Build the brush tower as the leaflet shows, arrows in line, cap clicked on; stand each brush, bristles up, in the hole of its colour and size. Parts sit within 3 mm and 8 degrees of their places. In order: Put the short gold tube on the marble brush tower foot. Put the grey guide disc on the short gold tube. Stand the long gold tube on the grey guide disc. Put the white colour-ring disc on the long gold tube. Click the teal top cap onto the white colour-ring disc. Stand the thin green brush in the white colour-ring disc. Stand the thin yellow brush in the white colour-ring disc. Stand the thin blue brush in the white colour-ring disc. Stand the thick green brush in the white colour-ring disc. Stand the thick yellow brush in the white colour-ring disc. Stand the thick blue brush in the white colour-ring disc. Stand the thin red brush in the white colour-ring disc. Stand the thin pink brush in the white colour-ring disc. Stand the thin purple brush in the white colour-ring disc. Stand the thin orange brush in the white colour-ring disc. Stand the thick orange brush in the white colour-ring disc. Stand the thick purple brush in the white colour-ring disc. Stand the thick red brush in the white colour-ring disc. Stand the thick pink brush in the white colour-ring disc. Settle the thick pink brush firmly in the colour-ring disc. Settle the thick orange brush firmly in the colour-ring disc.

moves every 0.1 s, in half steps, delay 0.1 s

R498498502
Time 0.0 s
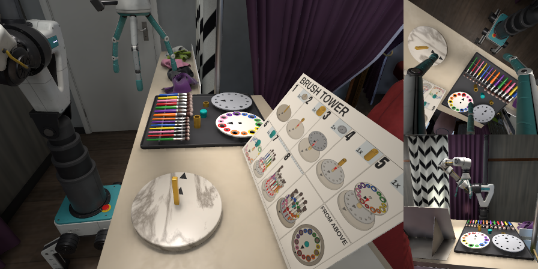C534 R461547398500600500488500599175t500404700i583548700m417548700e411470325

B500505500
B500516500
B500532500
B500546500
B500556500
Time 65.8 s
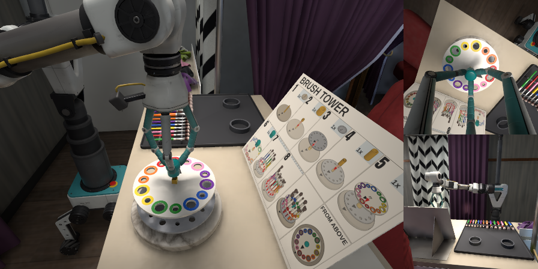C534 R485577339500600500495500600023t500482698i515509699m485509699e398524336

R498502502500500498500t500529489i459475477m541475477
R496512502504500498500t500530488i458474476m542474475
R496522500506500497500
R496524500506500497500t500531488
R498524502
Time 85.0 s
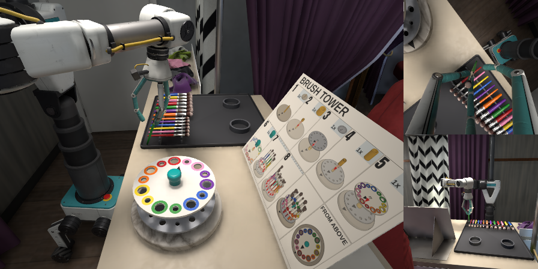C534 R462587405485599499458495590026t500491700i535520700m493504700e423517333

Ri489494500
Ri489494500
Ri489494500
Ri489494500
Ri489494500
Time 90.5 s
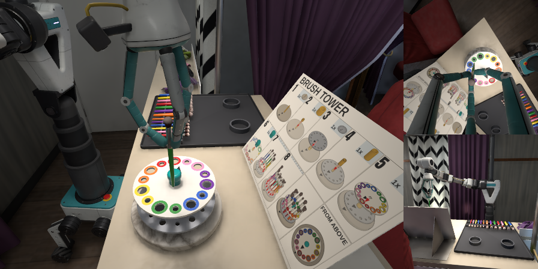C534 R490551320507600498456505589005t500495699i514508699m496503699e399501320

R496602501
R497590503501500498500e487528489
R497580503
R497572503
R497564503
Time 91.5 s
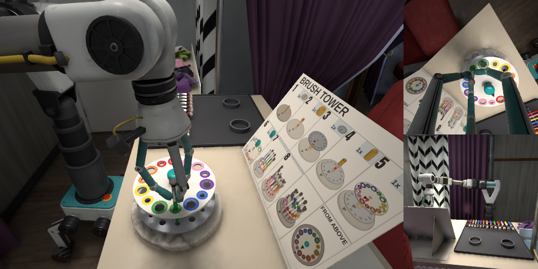C534 R490581320508600498456505590005t500495699i514508699m496503699e394512316

R503504503
hold
R499500502
hold
hold
Rt500502499i498499499m502498499
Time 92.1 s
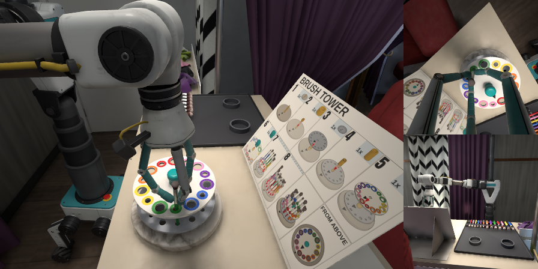C534 R490582320506600498456505590005t500495699i514508699m496503699e396512317

R499500502t500501500i500500501m500500501
Rt500499500i501501500m499500500
R499498502t500498500i502501500m499501500
R497494503t500497499m498501499
R497488503t500496500i503501500m497502500
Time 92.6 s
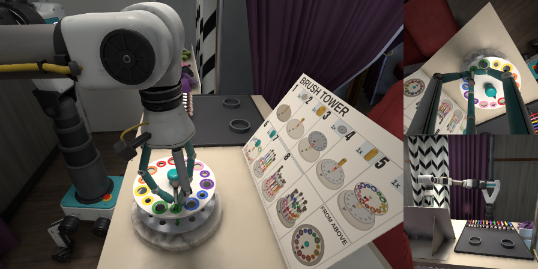C534 R490583320506600498456505590008t500493699i515509699m495504699e396512317

R497470503t500489500i508504500m490505500
R499446502t500485500i512507500m486507500
R499408502t500483500i515509500m484508500
R498380509t500483500i515509500m484508500
R493380540t500483500i515509500m484509500
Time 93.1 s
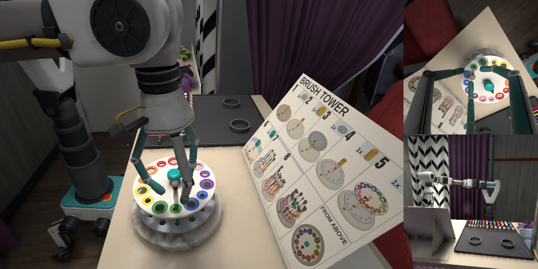C534 R490574320507600498456505590046t500473699i531518699m478513699e396510317

R487400579501500502500i509505500e512464511
R483436621i503502500
R481464651i499499500
R477486669i497498500
R476496677501502504500i496498500
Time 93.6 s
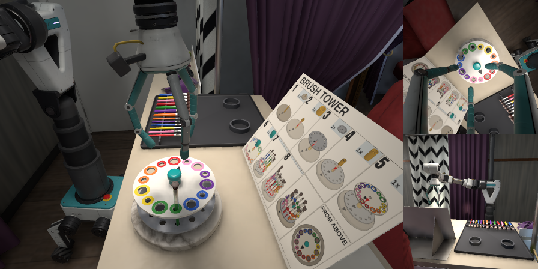C534 R488559338506600498456505590074t500459699i541524699m464521699e398504319

R474506678i496498500e540488522
R476516677e547484528
R475534674
R475550669503500503500
R476566665
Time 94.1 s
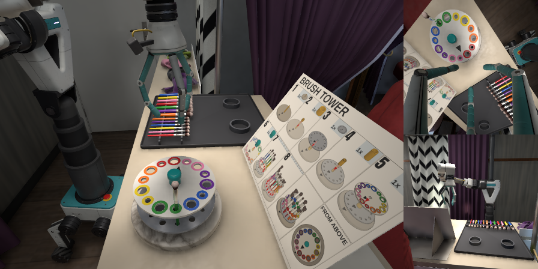C534 R484562371505600498457504590071t500459699i537521699m464521699e406501323

R477574660504502505500
R479578660e575510553
R476580658503502503500
R476580658503500503500
R477582654503500503500
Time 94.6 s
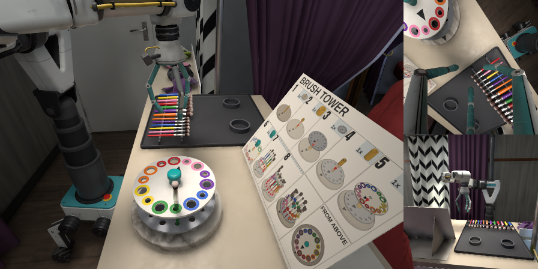C534 R480577402502600498457502590071t500459699i537521699m464521699e421502333

R480588628
R484590598
R488582562
R493568533
R496544514
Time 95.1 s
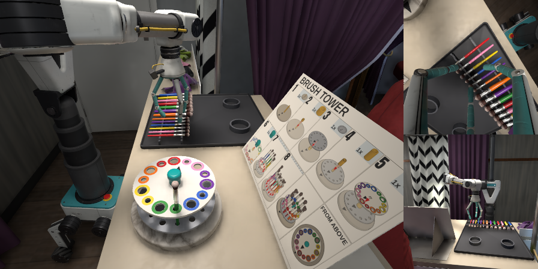C534 R477594423500600499457501590071t500459699i537521699m464521699e434507346

hold
hold
hold
hold
Rt500512500i512507500m511494500
Rt500512501i520511500m512493501
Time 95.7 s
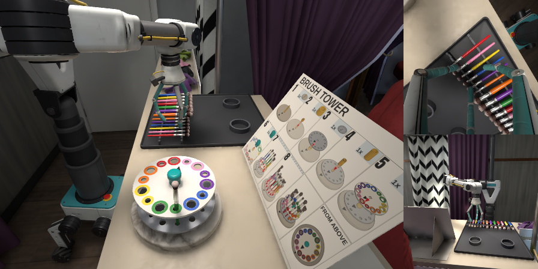C534 R477598424501600500457500590071t500459699i537521699m464521699e436510347

Rt500512501i520511499m512493501
Rt500512500i515508499m512493500
Rt500513499i510506500m511494499
Rt500512500i507504501
Rt500507500i505503501m503498500
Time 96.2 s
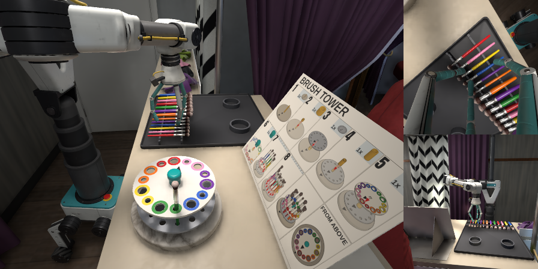C534 R477598424501600500457500590061t500480700i563536699m484510700e436510347

Rt500503500
hold
hold
R499512502e500500500
R499526502501502502500
R499536502
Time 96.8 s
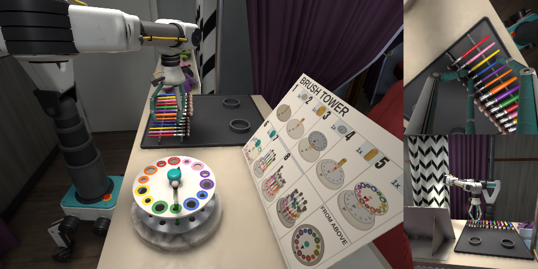C534 R477599424501600500457500590058t500487700i568539700m487508700e436510347

R499538502
R498534501500500500500
R499530502
hold
hold
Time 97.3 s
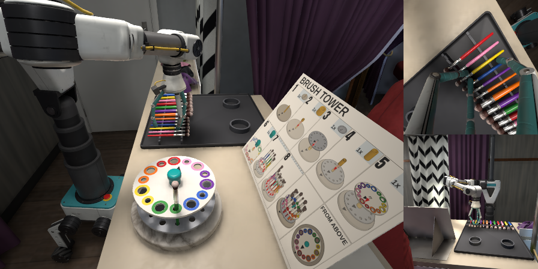C534 R477605424500600500458500591056t500487700i568539700m488506699e436513347

Rt500499500m497505501
R497502503t500497501m495507502
Rt500496501m493509503
Rt500495501m491511503
Rt500500502m499507504
Rt500503502m505505503
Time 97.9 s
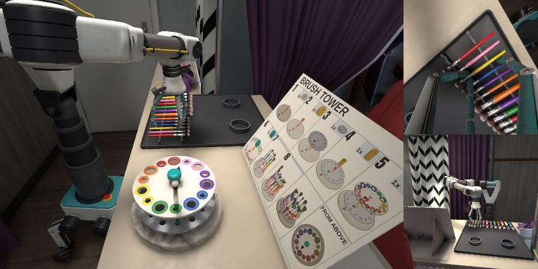C534 R477606424500600500458500591056t500488699i568539700m488506699e437513347

Rt500506502m510503502
Rt500508499m511501500
Rt500505498m508499499
Rt500499499m501496498
Rt500496499m493495497
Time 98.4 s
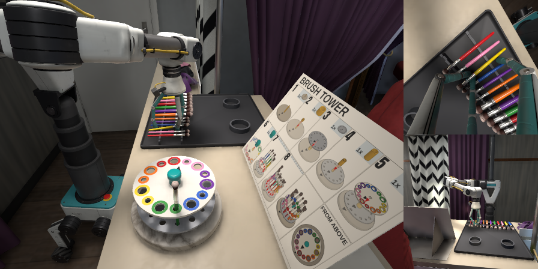C534 R477607424500600500458500591047t500495700i568539700m500507701e437513347

Rm493498499
hold
hold
hold
R498478501499500504500i498499500
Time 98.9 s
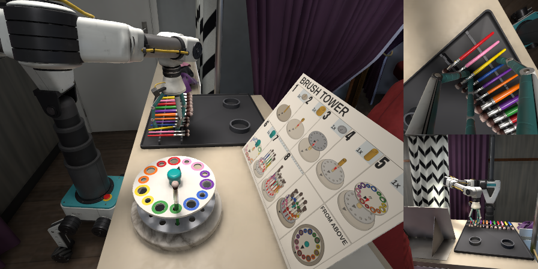C534 R477607424500600500458500591050t500491699i568539700m493504699e437513347

R494460500499500511500i493496500
R485440500499500513500i490494500
R473434501499500513500i490494500m499501500
R460430499499500513500i490494500
R450432500499500513500i490494500
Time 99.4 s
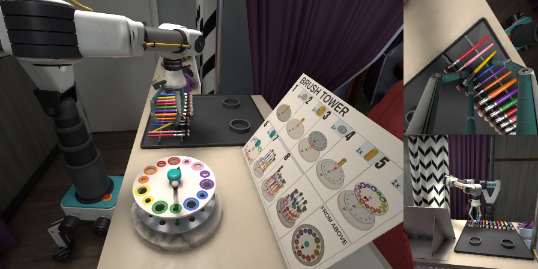C534 R475600424494600500458498591043t500491699i558533700m493504699e436511347

R442438500499500513500i490494500
R437446499499500511500i490494500
R439458499499500511500i489494500
R446470499498500509500i489494500
R465480500i489494500
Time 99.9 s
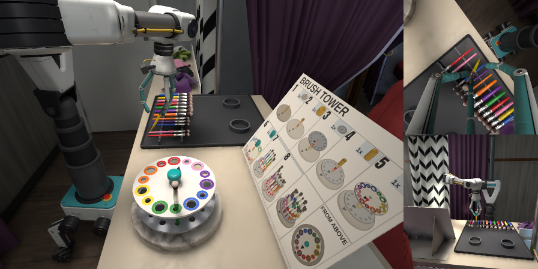C534 R464589423487599500458495591030t500491699i541523700m492505699e434507345

Ri489494500
R490494503i489494500
Ri489494500
Ri489494500
Ri489494500
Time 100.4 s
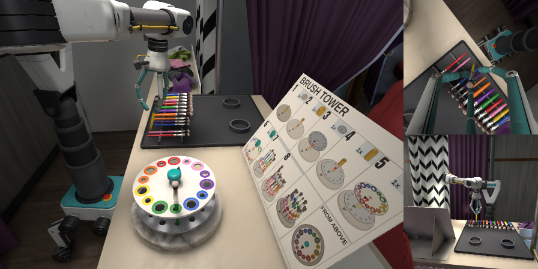C534 R460587423485599499458494591017t500491699i523513700m492505699e433506344

Ri489494500
Rt500503499i497498499m504498499
Rt500509497i492495496m512493496
Rt500502499i496497498m503498499
Rt500504498i487493496m506497497
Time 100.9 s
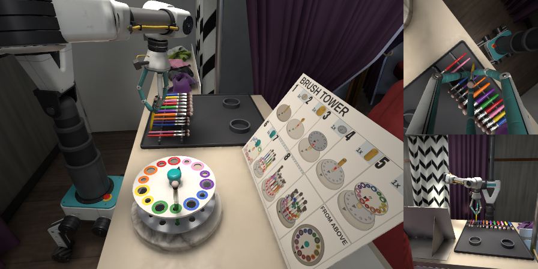C534 R459587423485599499458494591004t500494698i512507699m495502699e433506344

R499496502t500509496i481490493m511495494
R505482503t500509497i485491495m511496496
R513466502m511497496
R528446504i485490494m512497496e500472506
R543436504t500507498m511497496
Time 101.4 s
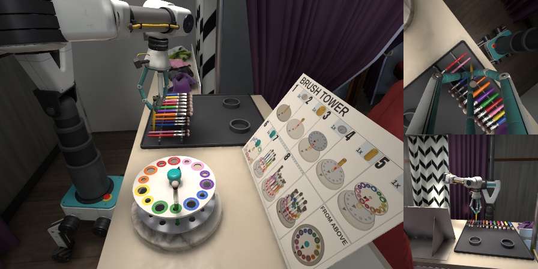C534 R461584423485599499458494591003t500495698i511507699m495502698e433505345

R558440506t500506498i488491495m510498497
R568452506t500505498i489491495m509499497
R562466505t500504499i490492496m508500498
R551478504i490493496m507501498
R530486504t500503499i490494496
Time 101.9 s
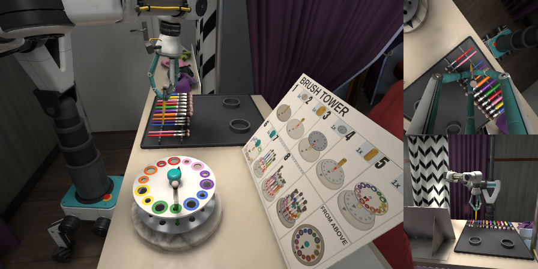C534 R471575423484599499458494591003t500494698i512506699m495502698e435501349

Ri490495496m506500498
Rt500502499i491495497m505500499
Rm504501499
Ri490495496
Ri489494496m505500498
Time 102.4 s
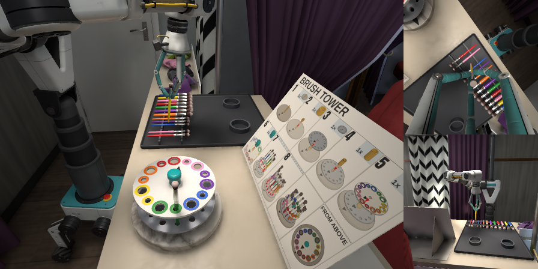C534 R475574424484599499458494591004t500494698i512506700m495503699e436500351

R498496499i491495496
R498486484500502500500t500501500i492496497m504500499
R497474461499506498500m503501499
R495454431501512498500
R495438404501516496500i493496498
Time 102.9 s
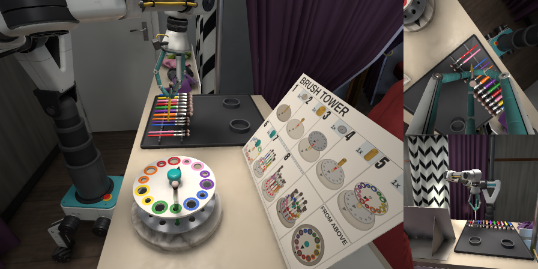C534 R475572422485599499459494591005t500493699i512506699m494504699e435500349

R494424383500518494500i492496497m503500499
R494416369500520494500
R492412363500520494500
R493410359500522494500e415486435
R493408359500522494500e417486442
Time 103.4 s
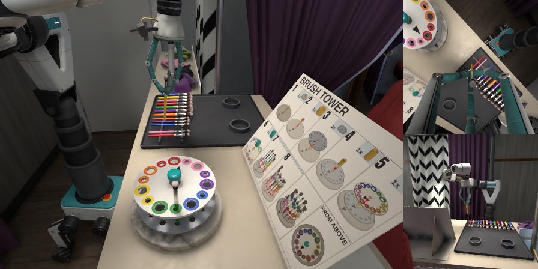C534 R475559400489599502470495595005t500493699i511506699m494504699e421497335

R493410359498522494500e421488450
R492416357498522494500e427492456
R493426352498522494500
R494440346498522494500
R492456340498522494500
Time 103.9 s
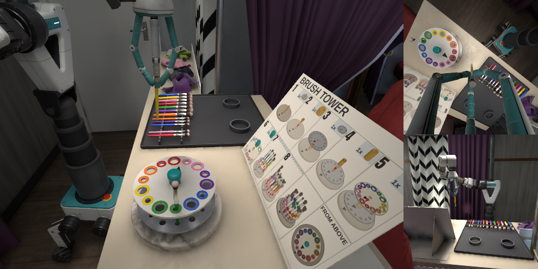C534 R475543372493600504484495599005t500493699i511506699m494504699e406495325

R491474336498522494500
R491486338498522494500
R492494348498520494500
R493496365498518494500
R494496391496516495500e467508486
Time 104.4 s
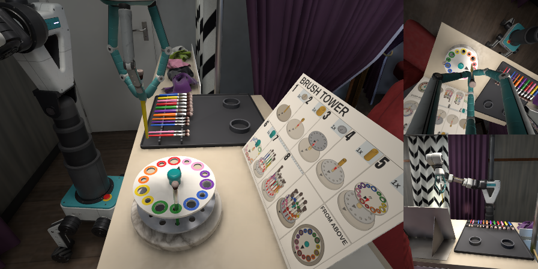C534 R474538341498600505498495600005t500493699i511506699m494504699e395499319

R495496423
R496496455497508497500
hold
R498496494
hold
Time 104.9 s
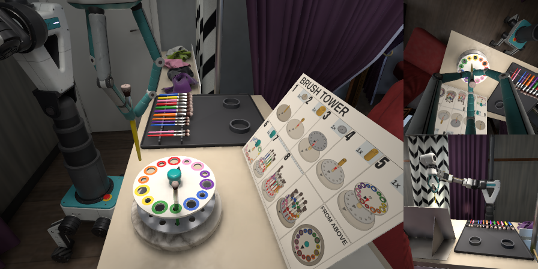C534 R474538325500600504506496600005t500493699i511506699m494504699e391499317

hold
hold
R497522503498500499500
R495550504495500497500
R493588504493500498500
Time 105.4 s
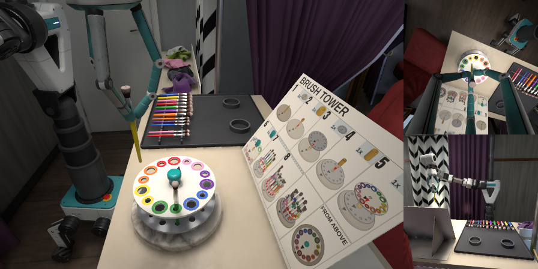C534 R474539325501600503506497600005t500493699i511506699m494504699e391500317

R493612504493498498500
R495620504
R497614503
R497602503499500498500
R497592503
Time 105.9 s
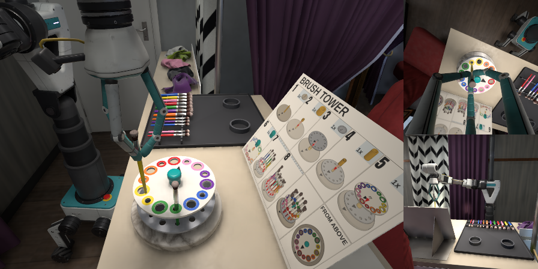C534 R473560325502600500505500600005t500493699i511506699m494504699e386507314

R497582503
R497574503
R499564502
R499556502e491510498
R499548502
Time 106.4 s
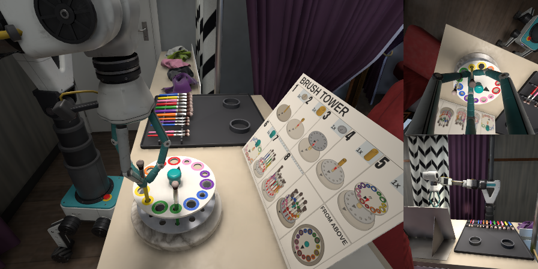C534 R473575325502600500506500600005t500493699i511506699m494504699e384513312

R497542503i493497498
R497528505499500498500
R495516505499500496500
R495504505
hold
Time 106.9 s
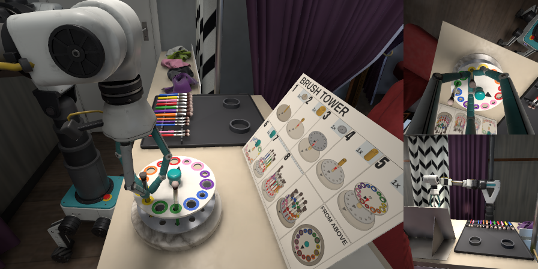C534 R473582325503600500506500600005t500493699i511507699m493504699e383514312

R497500503i492496497m505499499
Rt500502499
Rt500503499m506499498
hold
R499500502498500501500t500502499i494497498m505499498
Rt500501500i498499500m501500500
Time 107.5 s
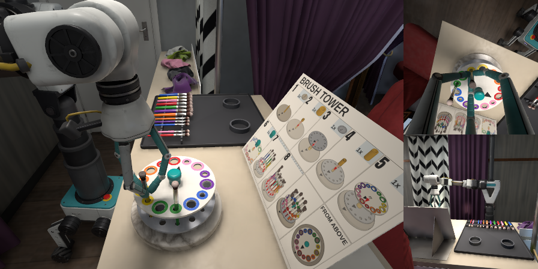C534 R473582325504600500506500600005t500493699i510506699m493504699e382514312

Rt500499500i501500500m499500500
Rt500498500i501501500m499501500
Rt500498500i501501500m498501500
R497494503t500497500i502501500m498502500
R497490503t500493500i505503500m494503500
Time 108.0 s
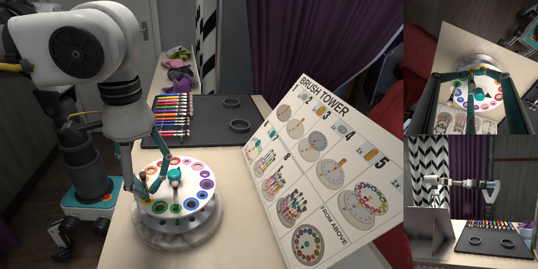C534 R473583325504600499506501600010t500490699i512508699m491505699e382514312

R497470503t500488500i510505500m490506500
R499446502t500484500i513507500m486508500
R499408502t500483501i515508500m485509501
R498380509t500483501i515509500m485509501
R499380540500496500500t500487500i511506500m489507500
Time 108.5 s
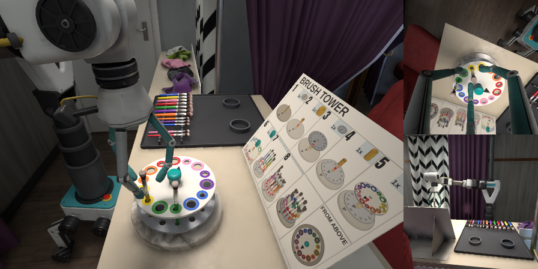C534 R473574325504600499506501600051t500469699i529517699m473515700e382513312

R500400579500492500500i505503500
R502436622501488502500t500497500e540470516
R504466653499486502500i499500500e549470519
R504486669501484502500e559470525
R505498677501482502500e564474528
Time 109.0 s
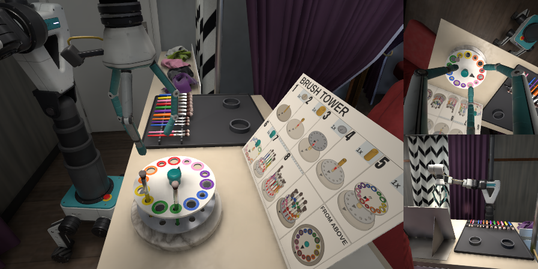C534 R474559343504600499500501600070t500458699i536521699m465521699e388507314

R503512678501480502500e569476532
R502526676501480502500e575480537
R504542674502478501500e581484543
R503556670502478501500
R501566666503476503500
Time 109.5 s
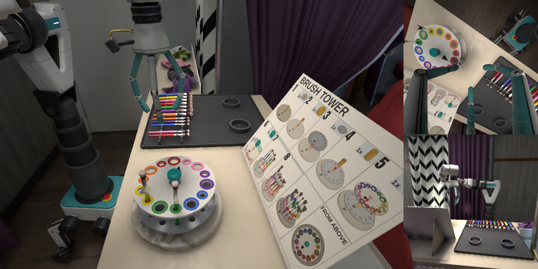C534 R475563376503600499487502599070t500458699i536521699m465521699e403501321

R503572663502476501500
R503574663501474502500
R503574663501474502500
R503576663501474502500e599514586
R502578660502476501500e595518594
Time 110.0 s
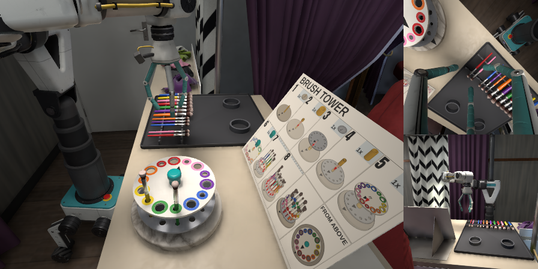C534 R476577407501600499470501595070t500458699i536521699m465521699e422501334

R500584633502478501500
R500588602502484501500
R499580561502488499500
R499566532
R498542515
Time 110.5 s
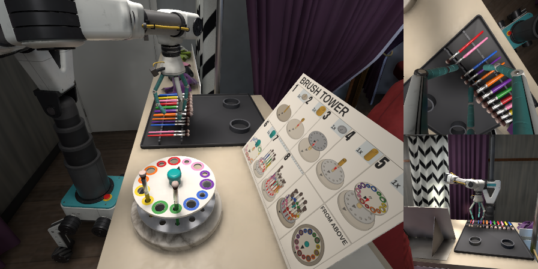C534 R477594429499600499459500591070t500458699i536521699m465521699e438506350

R498522507
hold
hold
hold
hold
Rt500513501i520511500m512493501
